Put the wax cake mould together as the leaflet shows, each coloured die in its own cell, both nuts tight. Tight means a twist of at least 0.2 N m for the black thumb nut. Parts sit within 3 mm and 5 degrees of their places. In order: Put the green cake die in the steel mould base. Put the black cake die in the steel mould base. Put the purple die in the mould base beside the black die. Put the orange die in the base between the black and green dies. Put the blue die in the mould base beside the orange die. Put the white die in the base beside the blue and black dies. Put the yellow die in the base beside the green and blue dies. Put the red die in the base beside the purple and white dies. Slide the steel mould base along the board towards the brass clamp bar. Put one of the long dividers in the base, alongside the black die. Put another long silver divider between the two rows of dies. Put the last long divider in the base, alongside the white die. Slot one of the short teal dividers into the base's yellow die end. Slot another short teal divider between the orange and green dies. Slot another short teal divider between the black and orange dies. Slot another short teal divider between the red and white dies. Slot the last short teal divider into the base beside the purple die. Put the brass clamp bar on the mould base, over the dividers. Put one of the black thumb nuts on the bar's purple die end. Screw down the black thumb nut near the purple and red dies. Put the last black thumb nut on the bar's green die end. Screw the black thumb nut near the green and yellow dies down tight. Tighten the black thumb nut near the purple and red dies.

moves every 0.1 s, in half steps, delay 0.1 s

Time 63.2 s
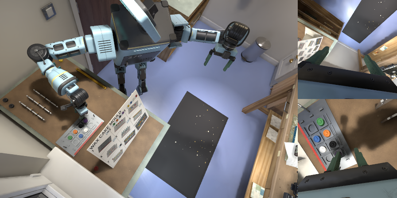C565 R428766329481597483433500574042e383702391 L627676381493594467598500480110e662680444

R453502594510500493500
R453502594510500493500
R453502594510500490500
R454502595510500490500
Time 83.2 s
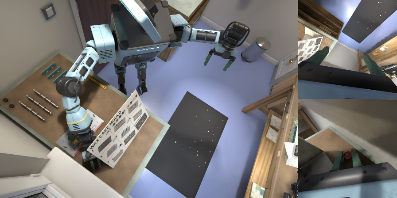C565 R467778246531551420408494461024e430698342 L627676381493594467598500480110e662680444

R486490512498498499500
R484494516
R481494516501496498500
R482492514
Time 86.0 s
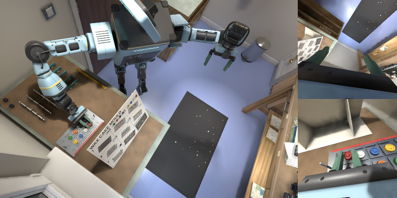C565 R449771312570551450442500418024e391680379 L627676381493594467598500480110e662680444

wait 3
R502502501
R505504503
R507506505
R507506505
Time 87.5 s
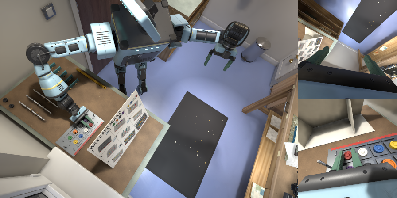C565 R451775313570551450442500418024e389685380 L627676381493594467598500480110e662680444

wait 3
R498502499502500501510
R498502499502500501509
hold
hold
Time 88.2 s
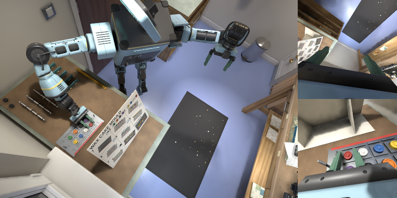C565 R451775313570551451442500418033e389685379 L627676381493594467598500480110e662680444

R502488501
R502464501
R518442506502500501500
R546436515504500505500
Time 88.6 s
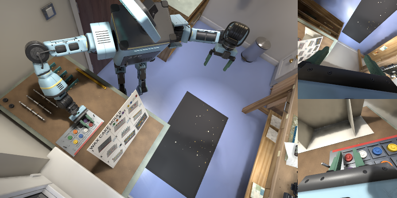C565 R451770313570551451442500418033e390680379 L627676381493594467598500480110e662680444

R566448520507500510500
R576470525510500514500
R578486529511500515500
R571486528514498518500e473574520
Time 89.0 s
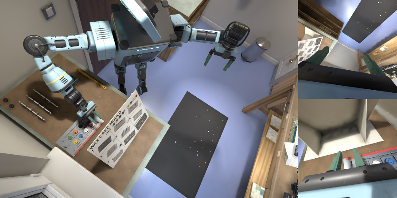C565 R466761317565560453442500419033e391673382 L627677381493594467598500480110e662680444

R563482528516498519500e487560501
R546484525516500522500
R525486520515500520500e493592503
R507486517515500520500e501616506
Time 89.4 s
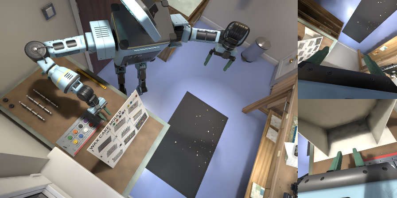C565 R478757323556573461442500418033e386690384 L627677381493594467598500480110e662679444

R501482516516500522500e512624497
R496478517519500526500e526598477
R492476519521500530500e537568458
R486472520522500531500
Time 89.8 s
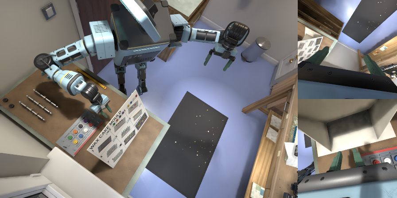C565 R478752326542586471442500418033e389713383 L627676381493594467598500480110e662680444

R476472517524500532500
R459470513523500533500
R438472507521500532500
R413474502519500528500
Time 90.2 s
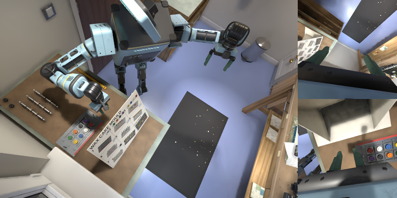C565 R472745329520597486443500418033e396719373 L627676381493594467598500480110e662680444

R397476496518500523500e470444521
R395480492514500518500e469440530
R407486490511500515500e470450532
R430490492506500512500
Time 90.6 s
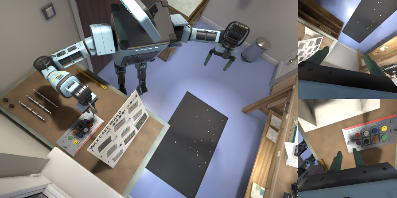C565 R450741328504600498443501418033e392709376 L627676381493594466598500480110e662680444

R457494494503500507500
R481496496500500503500
hold
hold
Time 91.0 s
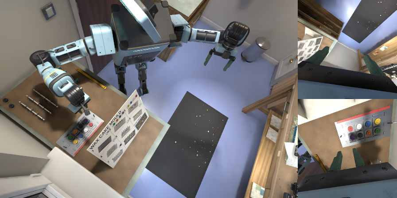C565 R442740327500600500443500418033e389703380 L627676381493594467598500480110e662680444

hold
B502502493
B505506478
B509511461
R503500499 B513515448
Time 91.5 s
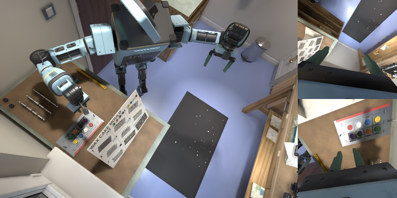C565 R440740329500600500440500420033e388703383 L626676378493594467597500477110e663680439

B515517439
B516518435
B515517436
B514515443
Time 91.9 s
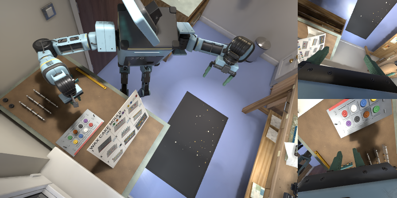C565 R428740340500600500427500432033e387702403 L620677356487594469592500461110e667680410

B511512456
B507508471
hold
hold
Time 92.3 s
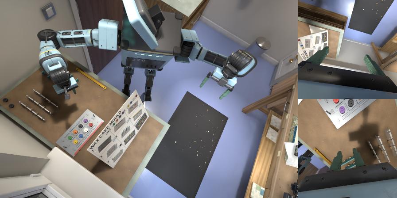C565 R421740351500600500418500442033e388702419 L613677339482594471585500448110e667680387

hold
hold
hold
hold
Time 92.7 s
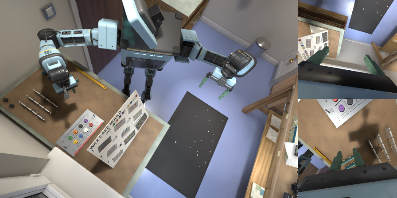C565 R420740351500600500418500443033e388702419 L612676339482594471585500448110e666680387

hold
hold
E509501
E532503
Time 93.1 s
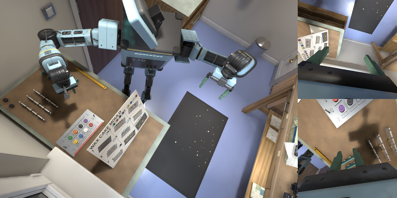C565 R420740351500600500418500443033e388702419 L612676339482594471585500448110e666680387

E563506
E586507
E590508
E571506
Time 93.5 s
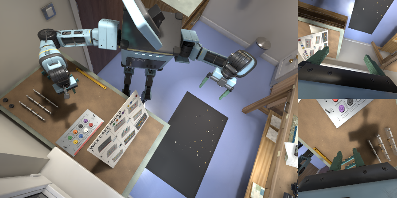C565 R420740351500600500418500443033e388702419 L612676339482594471585500448110e666680387

hold
hold
hold
hold
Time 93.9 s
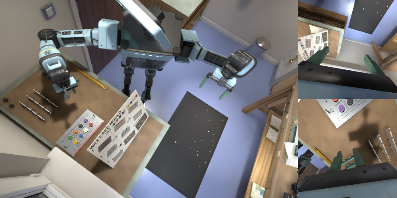C565 R420740351500600500418500443033e388702419 L612676339482594471585500448110e666680387

hold
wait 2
R521506486500492500500
R544514469500484500500e518554441
R566524454500478500500e526550424
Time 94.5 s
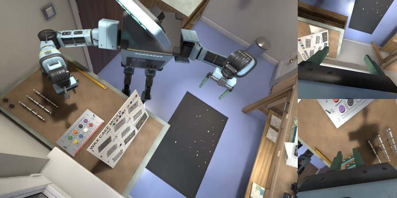C565 R422740350500600500419500441033e389705417 L612676339482594471585500448110e666680386

R579526445500474500500e531534415
R585530442500470500500e535522413
R583536443500470500500e537510420
R575548449499474499500e535508434
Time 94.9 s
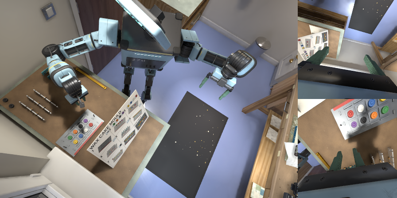C565 R438746339500600500432500426033e395714399 L612677339482594471585500448110e666680386

R562556459499478499500
R538556475500486500500
R518544486
R506526497
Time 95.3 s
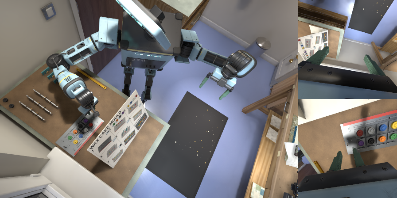C565 R452757330500600500445500416033e402717387 L613677339482594471585500448110e666680386

hold
hold
hold
hold
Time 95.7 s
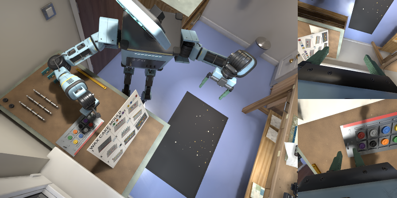C565 R452760330500600500446500416033e403719387 L612676339482594471585500448110e666680386

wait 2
R500516494
R500534492
R503546494
R501548499
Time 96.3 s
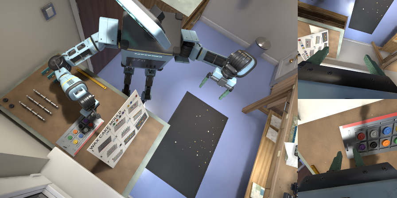C565 R452763329500600500446500416033e403720387 L612676339482594471585500448110e666680386

R500540500
R500528500
R500514500
hold
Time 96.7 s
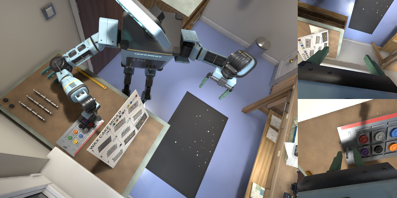C565 R452772328500600500446500416033e404723388 L612676339482594471585500448110e666680386

hold
R500500500500498500467
hold
hold
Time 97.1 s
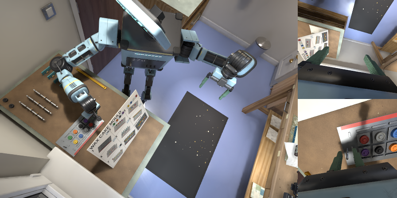C565 R452773328500600500446500416026e404723388 L612676339482594471585500448110e666680386

hold
hold
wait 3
R503500506
R508500512
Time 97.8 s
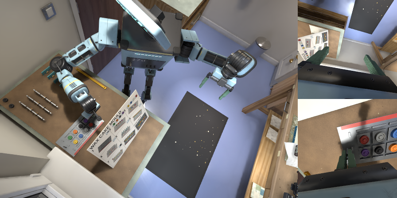C565 R452773328500600500446500416006e404723388 L612676339482594471585500448110e666680386

R514500523
R523500534501500499500
R529500542
R534498549
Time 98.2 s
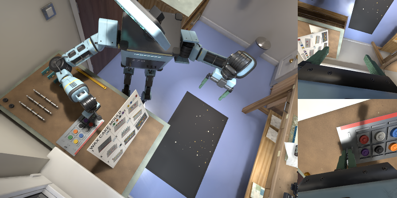C565 R453773330500600499445499416006e403723389 L612677338483594471585500448110e666680386

R534496549
R532496545
R532496542
R532494542
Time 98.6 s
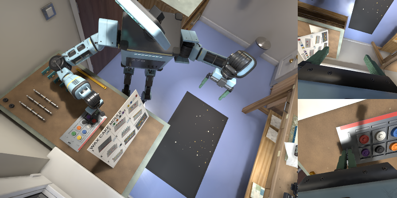C565 R457773336500600499445499416006e402724391 L612677338482594471585500448110e666680386

R532494545
R532494545
R531494544
R531494544
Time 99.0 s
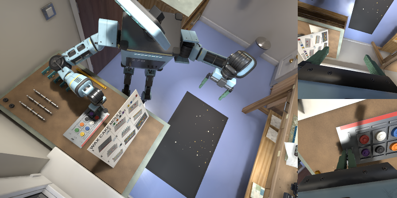C565 R461774342500600499445499416006e402724392 L612677338482594471585500448110e666680386

R531494544
R531494544
R531494544
R531494544
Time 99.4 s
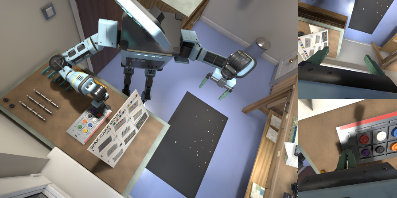C565 R464774348500600499445499417006e402725393 L612677338483594471585500448110e666680386

R529492540
R524494533
R517494520
R509494511
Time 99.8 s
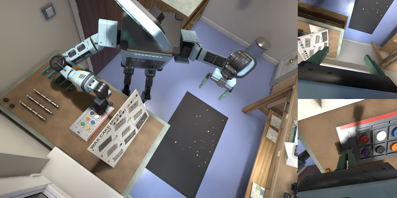C565 R468774353500600499445499417006e402726393 L612677338482594471585500448110e666680386

hold
hold
hold
hold
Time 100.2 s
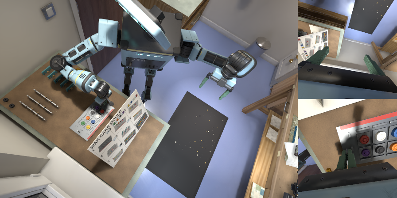C565 R468773353500600499445499416006e402726393 L612676339482594471585500448110e666680386

hold
hold
R501498501500500500500
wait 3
R500500500
hold
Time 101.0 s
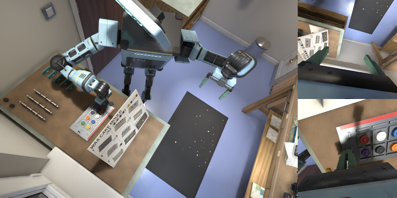C565 R468773353500600499445499416006e402726393 L612676339482594471585500448110e666680386

hold
hold
R500500500500500500510
hold
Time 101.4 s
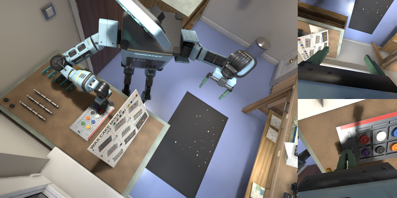C565 R468774353500600499445499416006e402726393 L612677339482594471585500448110e666680386

hold
hold
R500494500
R503468503501498499500
R502440504501498499514
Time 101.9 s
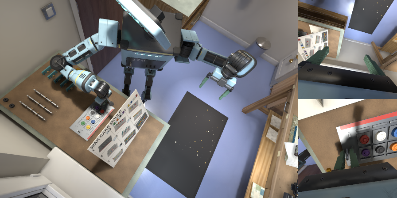C565 R468773353500600499445499416016e402726393 L612676339482594471585500448110e666680386

R483422504
R458422502
R426450501
R405480501
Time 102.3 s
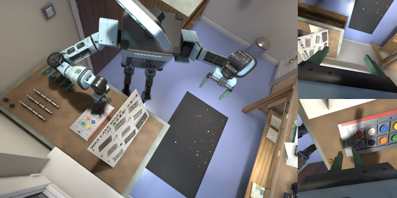C565 R464758354500600500446500416030e399719394 L613676339482594471585500448110e666680386

R395496500
R394500501
R394500501
R394500498
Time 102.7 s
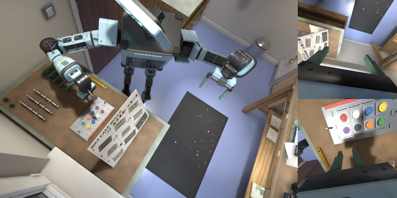C565 R442756354501600500446500416030e390708411 L612676339482594471585500448110e666680386

R394500498
R392500500
R394500501
R395500500
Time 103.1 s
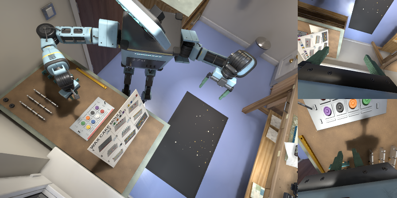C565 R418756354501600500446501416030e387697424 L612676339482594471585500448110e666680386

R395502500
R394504498
R394510501
R397520501
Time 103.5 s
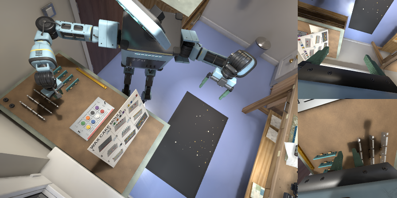C565 R395756354501600501446501416030e387691430 L612676339482594471585500448110e666680386

R406532499
R423542498
R452544500
R479538500499498501500
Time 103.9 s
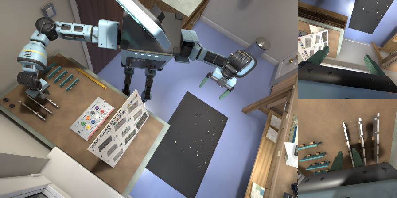C565 R375763354501600501446501416030e387693428 L612676339482594471585500448110e666680386

R494524500
hold
hold
hold
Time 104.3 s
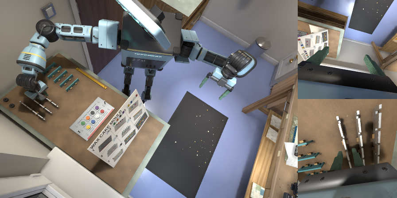C565 R372768354500600501447501415030e387695427 L612676339482594471585500448110e666680386

hold
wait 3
R499510504
R496522510499502499500
R496532510
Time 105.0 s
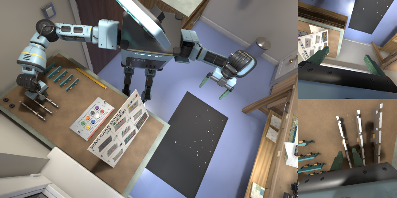C565 R372770355500600500447500415030e387694427 L612676339482594471585500448110e666680386

R497534506
R500528500
R500520500
R500510500
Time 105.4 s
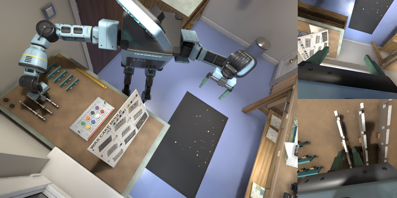C565 R371776356501600500446500416030e387695427 L612676339482594471585500448110e666680386

hold
R500500500
R500500500500500500470
hold
hold
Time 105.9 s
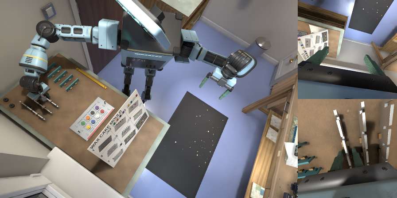C565 R371777356501600500446500416022e387696427 L612676339482594471585500448110e666680386

hold
hold
hold
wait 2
R500474500
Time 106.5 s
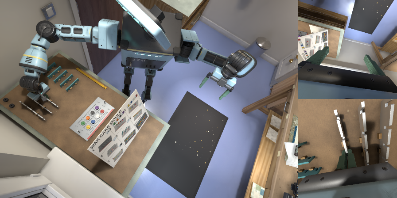C565 R371777356501600500446500416006e387696427 L612676339482594471585500448110e666680386

R504448498500502500500
R522436493500514500500
R543442488500526500500
R553464483500534500500
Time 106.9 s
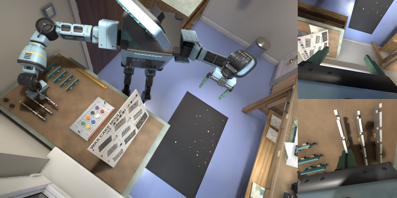C565 R375766355501600500440500420006e387693428 L612676339482594471585500448110e666680386

R557486481500536500500
R558498480500536500500
R557500482500536500500
R557500482501538499500
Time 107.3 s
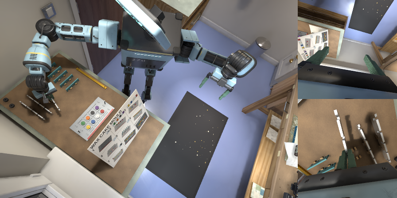C565 R387763351500600500421500439006e387694427 L612676339482594471585500448110e666680386

R557500482501538499500
R557500481500536500500
R557500482500536500500
R557500481500538500500
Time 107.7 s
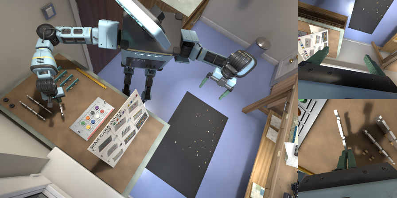C565 R399763346500600500407500463006e387698423 L612676339482594471585500448110e666680386

R557500481501538499500e506522470
R557500482500536500500e507520468
R557500482500536500500e508522467
R559502483501538499500
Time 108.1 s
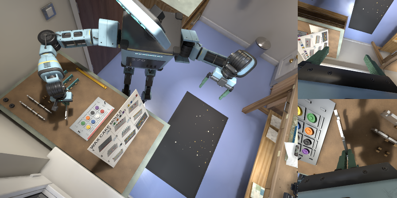C565 R412763342500600500400500490006e388704417 L612676339482594471585500448110e666680387

R557500481500538500500
R557500481500536500500
R557500482500536500500
R557502482500538500500
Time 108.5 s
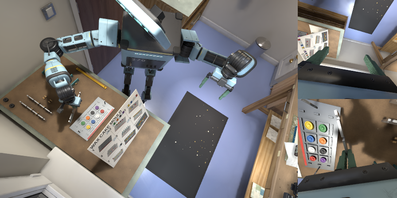C565 R425763338500600500402500518006e391710409 L612676339482594471585500448110e666680387

R557506481500538500500
R554510482500536500500
R550514483501532501500
R538520488500524500500
